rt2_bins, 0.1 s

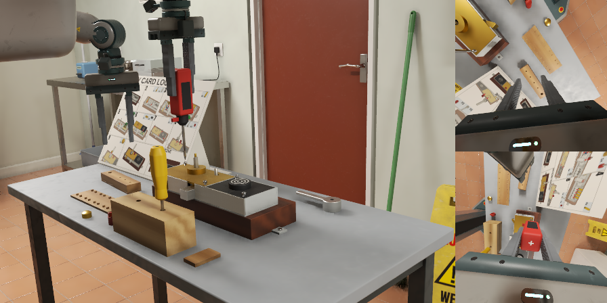R 530 220 267, 0 0 -100, 100 0 0, 42. L 446 387 143, 0 0 -100, -87 50 0, 54. Base. Camera -209 -780 417, 64 73 -24, 74 -67 -5

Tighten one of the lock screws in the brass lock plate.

0 128 128 128 128 128 128 195 128 128 128 128 128 128 148 128 128 128
